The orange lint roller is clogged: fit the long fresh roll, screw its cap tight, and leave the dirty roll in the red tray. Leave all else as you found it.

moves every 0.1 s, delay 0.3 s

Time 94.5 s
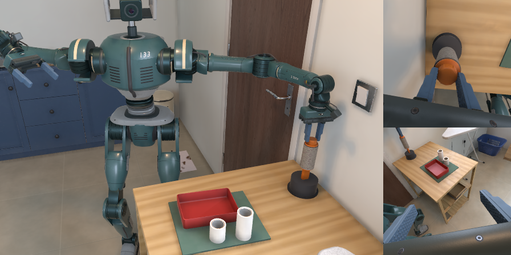C528 R373604527575556464463490407110e304600611 L612661526500600500404500471033e573609590

L500500500500539500500
L500500500500549500500
L500500500500550500500
L500500500500550500500
L500500500500550500500
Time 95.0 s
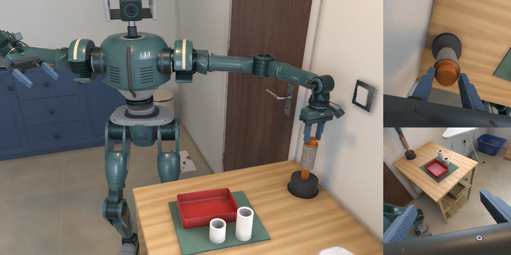C528 R373604527575555464463490407110e304600611 L612661526500600500402500480042e573609591

L500500500500551500500
L500500500500551500500
L500500500500550500500
L500500500500550500500
L500500500500550500500
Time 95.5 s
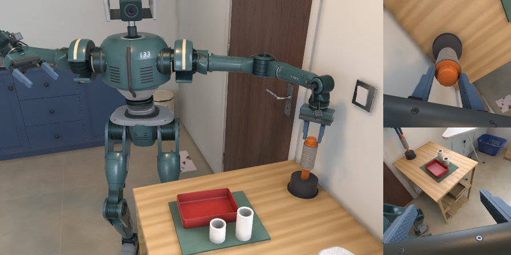C528 R373604527575555464463490407110e305600611 L612661526500600500426500568042e573609591

L500500500500550500500
L500500500500550500500
L500500500500547500482
L500500500500531500500
L500500500500509500500
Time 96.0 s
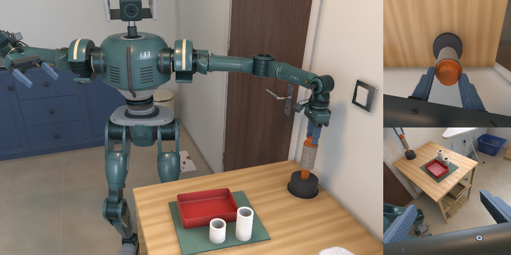C528 R373604527575555464463490407110e305600611 L612661526500600500511500599042e573609591

L500500500500482500500
L500501500500461500500
L500501500500451500500
L500500500500449501500
L500500500500450501500
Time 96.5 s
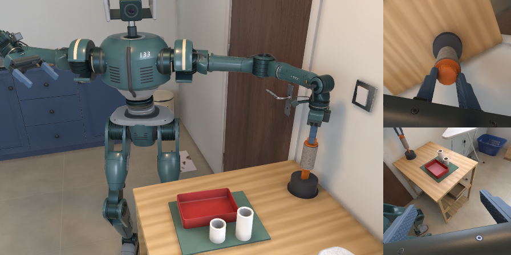C528 R373604527575555464463490407110e305600611 L612661526500600500527500596032e573609591

L500501499500450500500
L500501499500450500500
L500500500500450500500
L500501500500450500500
L500501500500449500500
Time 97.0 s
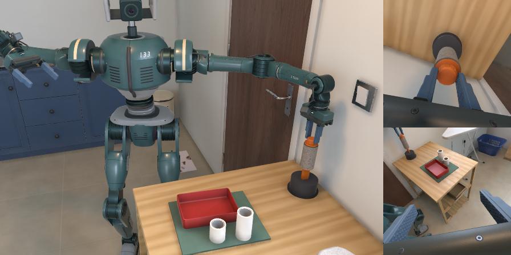C528 R373604527575555464463490407110e304600611 L612661526500600500439500579032e573610590

L500501499500449500500
L500501499500450500500
L500501500500450500500
L500501500500453500515
L500501500499470500509
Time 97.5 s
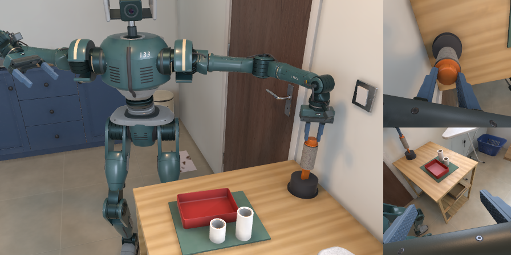C528 R373604527575555464463490407110e304600611 L612661526500600500400500496032e573610590

L500501499499491500500
L500500500500518500500
L500499500500539500500
L500499500500548500500
L501500500500550500500
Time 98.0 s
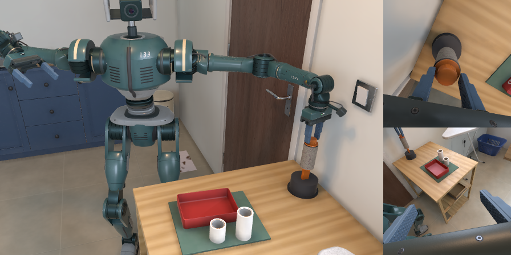C528 R373604527575556464463490407110e304600611 L612661526500600500414500449041e573610591

L500500500500551500500
L500500500500551500500
L500500500500550500500
L500500500500550500500e501497500
L500500500500550500500
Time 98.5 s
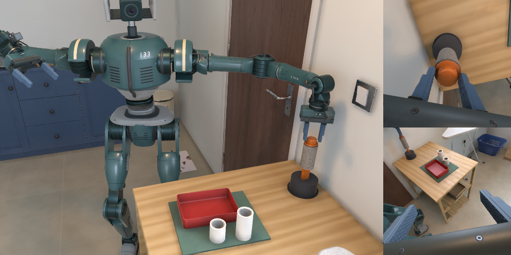C528 R373604527575556464463490407110e305600611 L612661526500600500407500536041e573610591

L500500500500550500500
L500501500500550500500
L500500500500550500500
L500500500500550500500
L500500500500547500483
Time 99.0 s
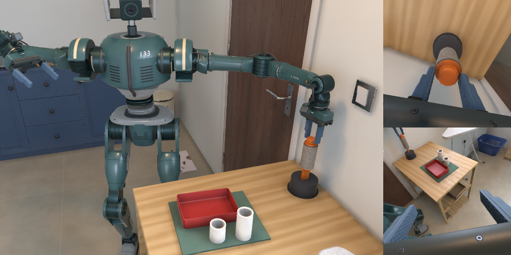C528 R373604527575556464464490407110e305600612 L612661526500600500465500594041e573609590

L500500500500531500500
L500500500500509500500
L500500500500482500500
L500501500500461500500
L500501500500451500500
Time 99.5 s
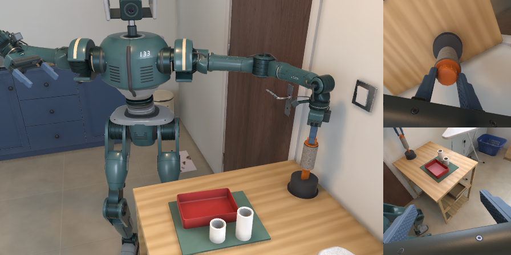C528 R373604527575555464463490407110e305600612 L612661527500600500545500589033e573609590

L500501500500450500500
L500501500500450500490
L500501499500450500500
L500501499500450500500
L500501500499449500500
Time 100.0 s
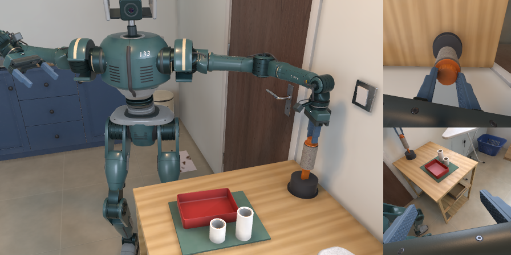C528 R373604527575555464463490407110e305600612 L612661527501600500472500596032e573609591

L500501500499449500500
L500501499499450500500
L501501499500450500500
L501501499500450500500
L500501500500450500500
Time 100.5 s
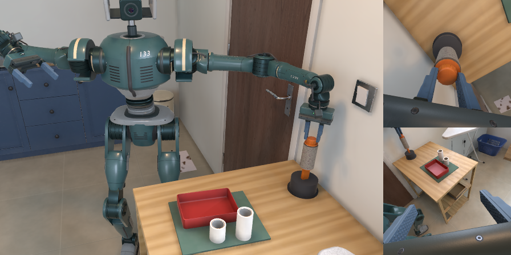C528 R373604527575555464463490407110e305600612 L612661527501600500406501533032e573609591

L500501500500453500514
L500501500499469500509
L500501499499487500500
L500499500500497500500
hold
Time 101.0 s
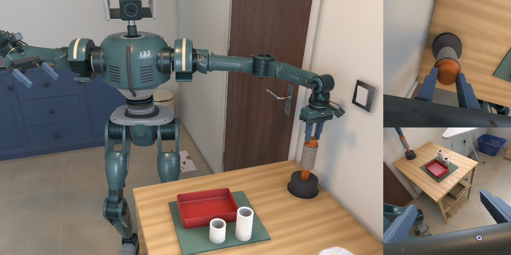C528 R373604527575555464463490407110e305600612 L612661526500600500414501448039e573609591

hold
hold
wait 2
L500500500500521500500
L500500500500542500500
L500500500500550500500
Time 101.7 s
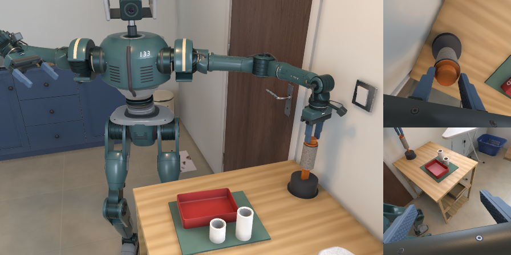C528 R373604527575556464463490407110e305600612 L612661526500600500417500444041e573609591

L500500500500550500500
L500501500500550500500
L500501500500550500500
L500500500500550500500
L500500500500550500500
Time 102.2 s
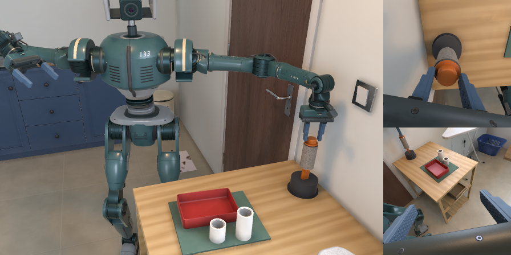C528 R373604527575556464463490407110e305600612 L612661526500600500400500508041e573609591

L500500500500551500500
L500500500500551500500
L500500500500550500500
L500500500500550500500
L500500500500550500500
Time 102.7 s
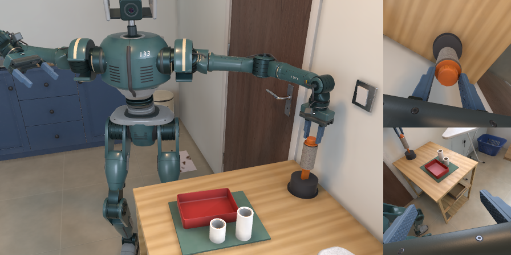C528 R373604527575556464463490407110e305600612 L612661526500600500456500590041e573609590

L500500500500547500483
L500500500500530500500
L500500500500509500500
L500500500500482500500
L500500500500461500500
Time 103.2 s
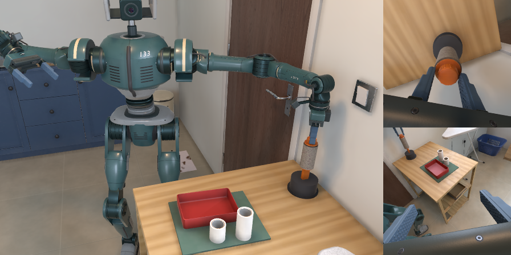C528 R373604527575556464463490407110e305600612 L612661526500600500537500593039e573609590

L500500500500452500500
L500500500500450500500
L500500500500449500500
L500500500500449500500
L500500499500450500500
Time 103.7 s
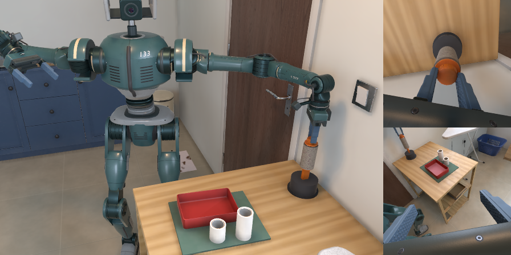C528 R373604527575556464463490407110e305600612 L612661527500600500491500600032e573609590

L500500499499450500500
L500500500499450500500
L500501500500450500500
L500500500500450500500
L500500500500450500500
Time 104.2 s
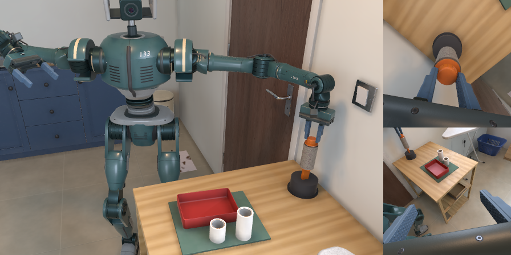C528 R373604527575555464463490407110e305600612 L612660527500600500414500551032e573609591

L500500500500450500500
L500501499500453500514
L500501499500469500509
L500501500500491500500
L500500500500518500500
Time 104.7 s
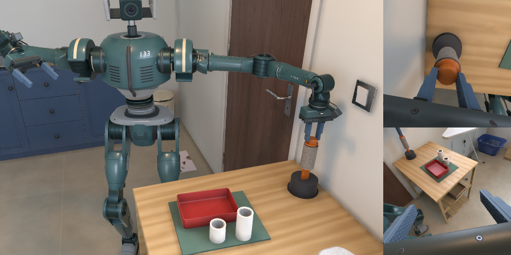C528 R373604527575556464463490407110e305600612 L612660527500600500408501461032e573610590

L500499500500539500500
L500499500499548500500
L500500500500550500500
L500500500500551500500
L500500500500551500500
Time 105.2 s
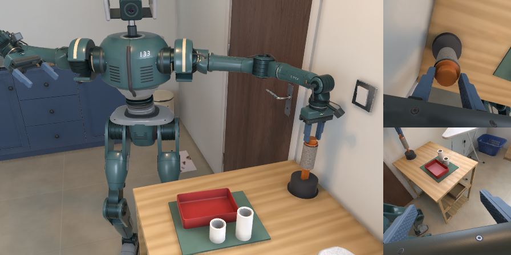C528 R373604527575556464463490407110e305600612 L612661526500600500402500480041e573609591

L500500500500550500500
L500500500500550500500
L500500500500550500500
L500500500500550500500
L500500500500550500500
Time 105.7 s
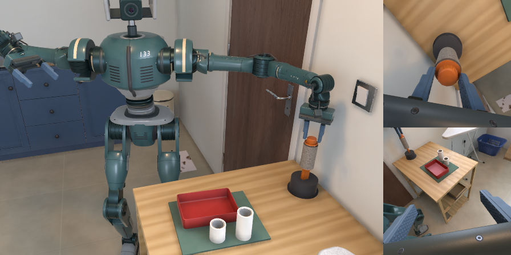C528 R373604527575555464463490407110e305600612 L612661526500600500426500567041e573610591

L500500500500550500500
L500500500500550500500
L500500500500547500483
L500500500500531500500
L500500500501509500500
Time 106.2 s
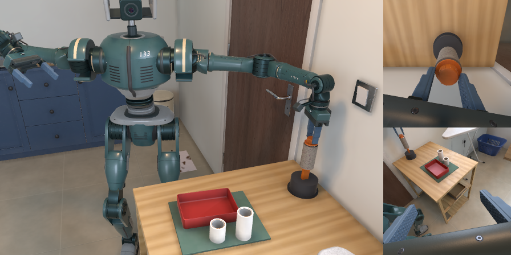C528 R373604527575556464463490407110e305600612 L612660526500600500511500599041e573610591

L500500500501482500500
L500500500500461500500
L500500501500451500500
L500500501500450500500
L500500500500450500500
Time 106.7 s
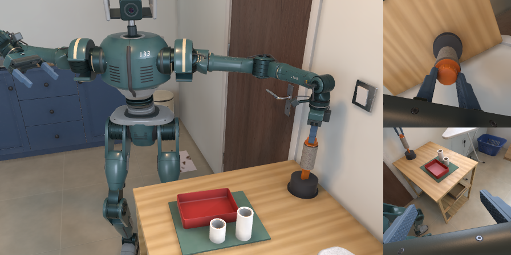C528 R373604527575556464463490407110e305600612 L612660526500600500527500596033e573610590

L500500500500450500500
L500500500500450500500
L500500500500450500500
L500500500500449501500
L499500500500449501500
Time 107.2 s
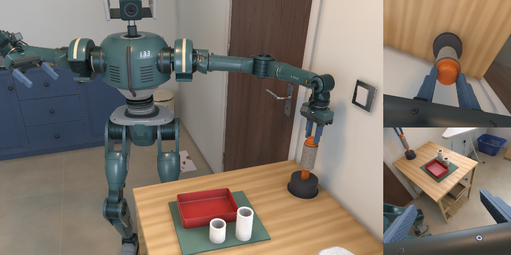C528 R373604527575556464463490407110e305600612 L612660527501600500439500579033e573610591

L499500499500450500500
L500500500500450500500
L500500500500450500500
L500500500500453500514
L500500500500470500509
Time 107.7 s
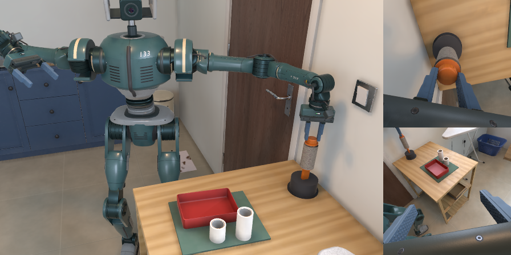C528 R373604527575555464463490407110e305600612 L612660526501600500400501497033e573610590

L500501500500491500500
L500500500500518500500
L500500500500539500500
L500500500499548500500
L500500500500550500500
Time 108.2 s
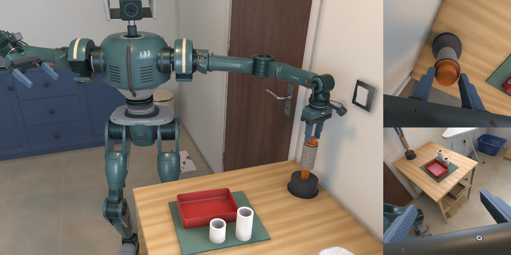C528 R373604527575556464463490407110e305600612 L612660526500600500414501449041e573610590

L500500500500551500500
L500500499500551500500
L500500500500550500500
L500500500500550500500
L500500500500550500500
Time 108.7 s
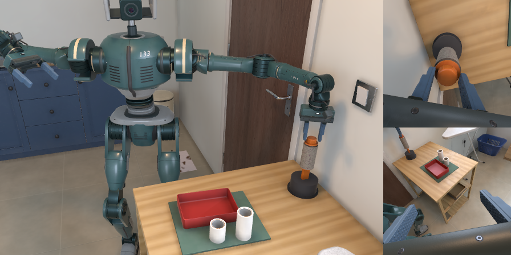C528 R373604527575556464463490407110e305600612 L612660526500600500404500527041e573610591

L500500500500550500500
L500500500500550500500
L500500500500550500500
L500500500500550500500
L500500500500547500483
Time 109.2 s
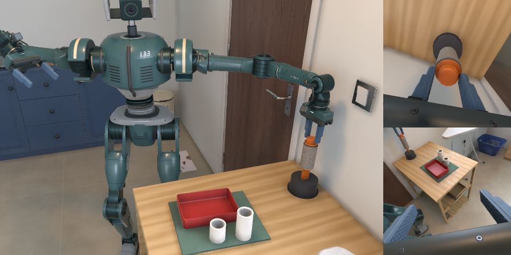C528 R373604527575556464463490407110e305600612 L612660526500600500474500596041e573610591

L500500500500531500500
L500500500500513500500
hold
hold
hold
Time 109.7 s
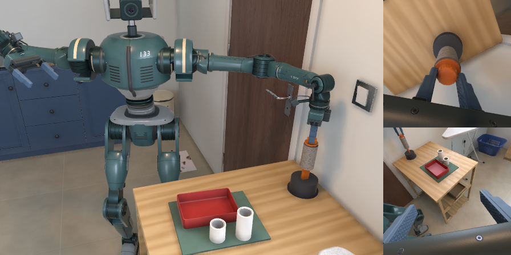C528 R373604527575556464463490407110e305600612 L612660526500600500544500590033e573610591

L500500500500500500490
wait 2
L500500500500479500500
L500500500500458500500
L500500500500450500500
L500500500500450500500
L500500500500450501500
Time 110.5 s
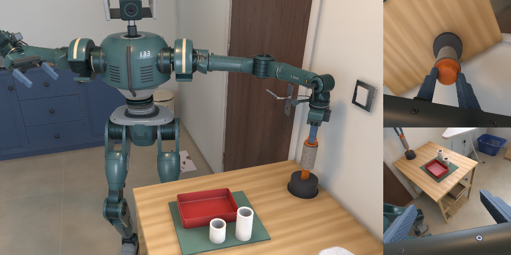C528 R373604527575556464463490407110e305600612 L612660526500600500527500596032e573610591

L500500500500450501500
L500500500500450500500
L499500500500450500500
L500500500500450500500
L500500500500450500500
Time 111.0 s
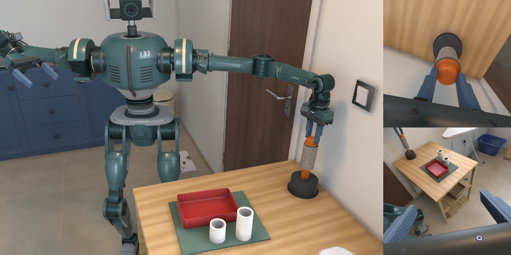C528 R373604527575556464463490407110e305600612 L612660526500600500439500579032e573610590

L500500500500449501500
L500500500500449500500
L499500499499450500500
L499500500499453500514
L500500500499470501509
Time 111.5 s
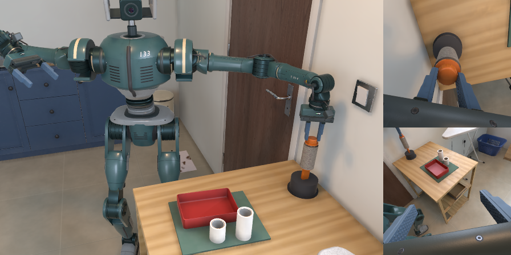C528 R373604527575556464463490407110e305600612 L612660527501600500400501496032e573610590

L500500499500491501500
L500500499500517500500
L500500500500539500500
L500500501500549500500
L500500500500551500500
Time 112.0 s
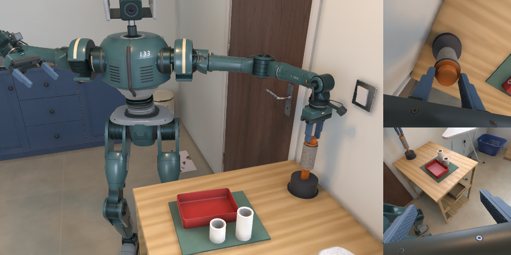C528 R373604527575556464463490407110e305600612 L612660526500600500414500448041e573610590

L500500500500550500500
L500500500500550500500
L500500500500550500500
L500500500500550500500
L500500500500551500500
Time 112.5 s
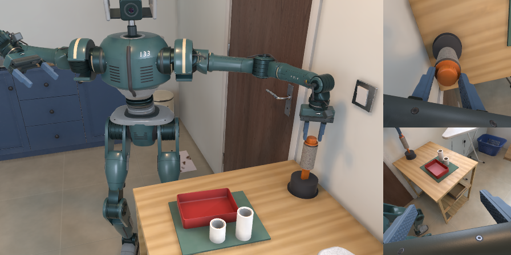C528 R373604527575556464463490407110e305600612 L612660526500600500406500535041e573610591

L500500500500551500500
L500500500500550500500
L500500500500550500500
L500500500500550500500
L500500500500547500483
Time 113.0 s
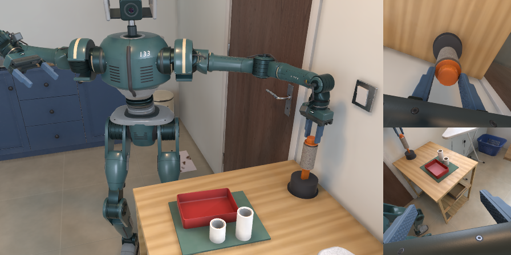C528 R373604527575556464463490407110e305600612 L612660526500600500474500597041e573610591

L500500500500530500500
L500500500500509500500
L500500500500482500500
L500500500500461500500
L500500500500452500500
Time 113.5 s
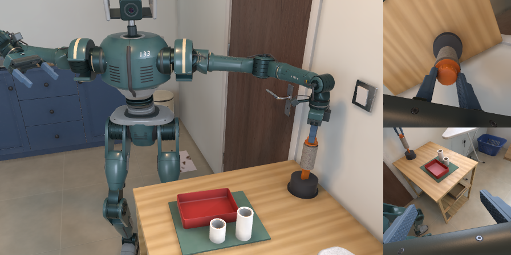C528 R373604527575556464463490407110e305600612 L612660526500600500545500589033e573610591

L500500500500450500500
L500500500500449501500
L500500500500450501500
L500500500500450500500
L500500500500450500500
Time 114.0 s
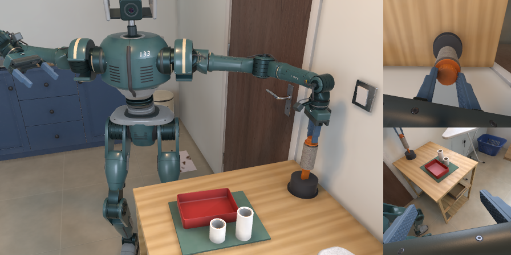C528 R373604527575556464463490407110e305600612 L612660527501600500472500596033e573610590

L500500500500450500500
L500500500500449500500
L500500499500449500500
L500500499500450500500e501497500
L500500500499450500500
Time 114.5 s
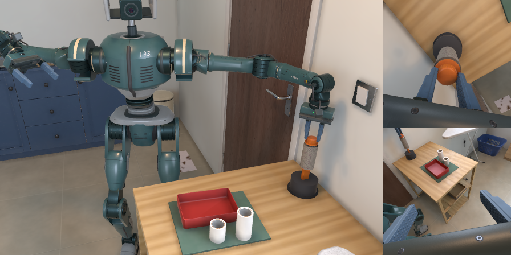C528 R373604527575556464463490407110e305600612 L612660527500600500406500534033e573610590

L500500500499453500514
L500500500500469501508
L500500500500491501500
L500500500500518500500
L500500500500539499500
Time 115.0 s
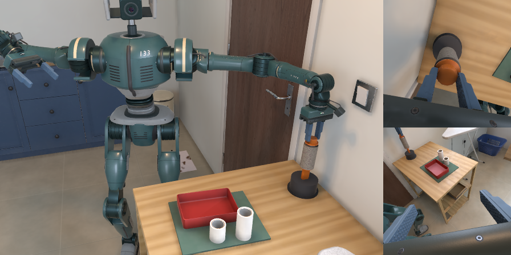C528 R373604527575556464463490407110e305599612 L612660526501600500415501448041e573609590

L500500500500549500500
L500500500500551500500
L500500500500550500500
L500500500500550500500
L500500500500550500500
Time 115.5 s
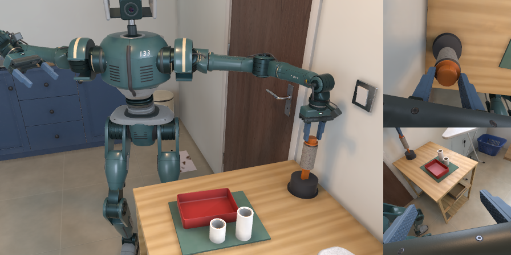C528 R373604527575556464463490407110e305599612 L612660527500600500400500499041e573609590

L500500500500550500500
L500500500500551500500
L500500500500551500500
L500500500500550500500
L500500500500550500500
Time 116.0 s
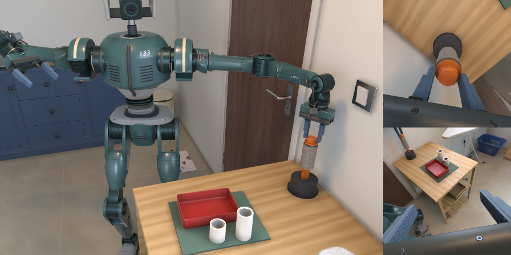C528 R373604527575556464463490407110e305599612 L612660526500600500440500580041e573609591

L500500500500550500500
L500500500500547500483
L500500500500530500500
L500500500500512500500
hold
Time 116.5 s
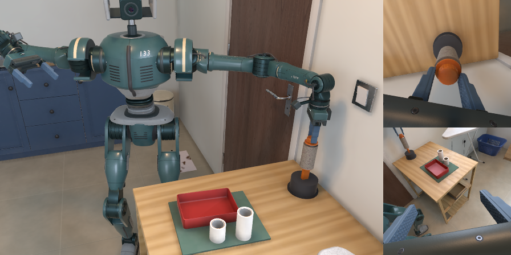C528 R373604527575556464463490407110e305599612 L612660526500600500529500596040e573609591

hold
L500500500501479500500
L500500500500459500500
L500500500500451500500
L500500500500450500500
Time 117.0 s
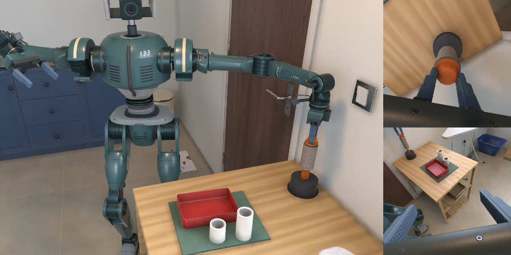C528 R373604527575556464463490407110e305599612 L612660526500600500543500590033e573609590

L500500500500449500500
L500500500500450500500
L500500500500450500500
L499500500500450500500
L499500500500450500500
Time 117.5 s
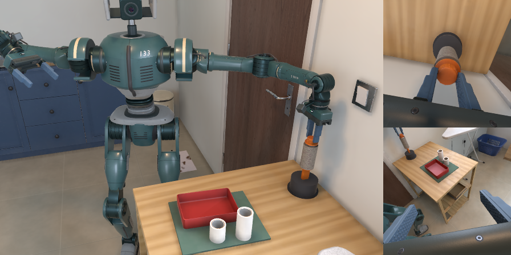C528 R373604527575556464463490407110e305599612 L612660527500600500454500589032e573609590

L500500500500450501500
L500500500499450501500
L500500499500450500500
L500500500500449500500
L500500500500453500500
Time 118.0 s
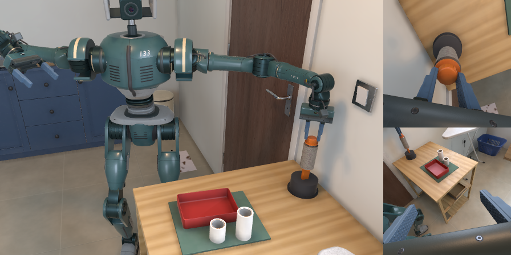C528 R373604527575556464463490407110e305599612 L612660527500600500401500516032e573609591

L500497500500471500500
L500494500500489500500
L500490500
L500488500
L500492500
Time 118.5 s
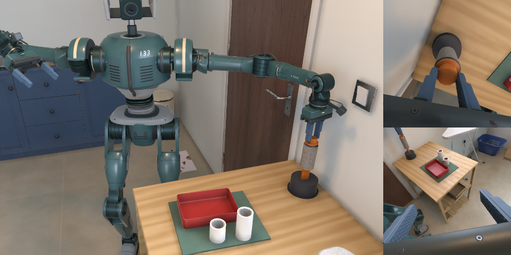C528 R373604527575556464463490407110e305599612 L612659526500600500416500446032e573609590

hold
hold
L490500498500499500500
L478499497500496500500
L465498496500494500500
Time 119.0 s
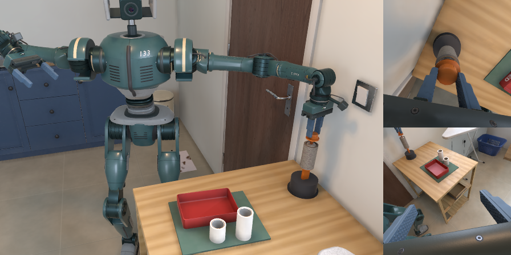C528 R373604527575556464463490407110e305599612 L612655526500600500416500445032e573609590

L456498495500492500500e502487513
L450499494500491500500e501492509
L447502493500490501500
L451512493500489501500
L457525494500489501500
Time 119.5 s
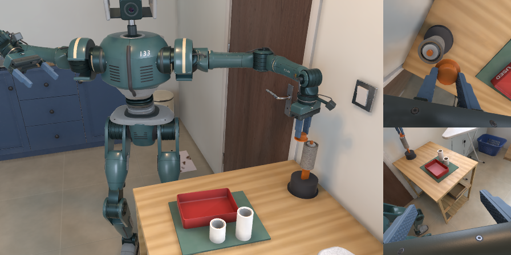C528 R373604527575556464463490407110e305599612 L598655524501600500421501438032e573604595

L470538496500489501500
L484548497500490501500
L495553498500492500500
L500554499499493500500
L501553500499493500500
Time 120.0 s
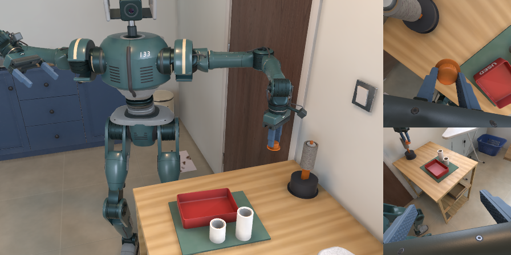C528 R373604527575555464463490407110e305600612 L574667521500600500437501423032e573605595

L502553500500493500500
L502552500500493500500
L501549500500494499500e496520489
L501539500500496499500
L501527499
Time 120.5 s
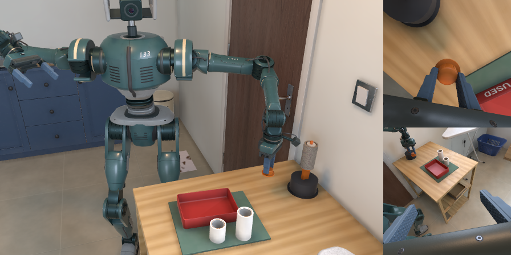C528 R373604527575555464463490407110e305600612 L574697521500600500448500415032e572616590

L500519501
L500512500499500500514
L500505500
L500501500500500500500
hold
